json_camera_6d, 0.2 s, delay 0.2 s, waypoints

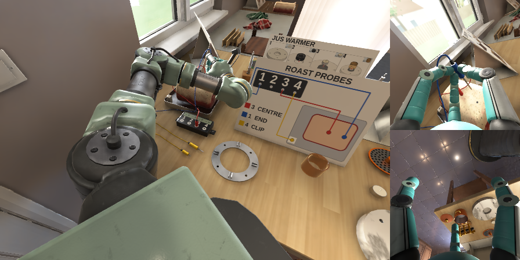R 496 395 41, 0 67 75, -15 -74 66, 142, tips 0 -82 147, 71 41 147, -71 41 147. L 65 -287 700, -30 -72 63, 95 -24 19, 7, tips 0 15 146, 7 -7 145, -8 -6 145. Base. Head 57 48. Camera 1419, 0 -67 -74
{"right": {"position": [0.496, 0.395, 0.041], "rotation": [-0.989, 0.109, -0.096, -0.146, -0.738, 0.659], "gripper": 0.142, "thumb": [0.000, -0.082, 0.147], "index": [0.071, 0.041, 0.147], "middle": [-0.071, 0.041, 0.147]}, "left": {"position": [0.065, -0.287, 0.700], "rotation": [-0.016, -0.656, -0.754, 0.954, -0.237, 0.186], "gripper": 0.007, "thumb": [0.000, 0.015, 0.146], "index": [0.007, -0.007, 0.145], "middle": [-0.008, -0.006, 0.145]}, "base": [0.000, 0.000, 0.000], "head": [0.988, 0.838]}

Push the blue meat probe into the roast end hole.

{"right": {"position": [0.496, 0.395, 0.041], "rotation": [-0.988, 0.112, -0.102, -0.152, -0.735, 0.661], "gripper": 0.142, "thumb": [0.000, -0.082, 0.147], "index": [0.071, 0.041, 0.147], "middle": [-0.071, 0.041, 0.147]}, "left": {"position": [0.065, -0.268, 0.721], "rotation": [-0.024, -0.658, -0.752, 0.953, -0.242, 0.182], "gripper": 0.000, "thumb": [0.000, 0.011, 0.144], "index": [0.005, -0.003, 0.143], "middle": [-0.006, -0.004, 0.143]}, "base": [0.000, 0.000, 0.000], "head": [0.988, 0.839]}
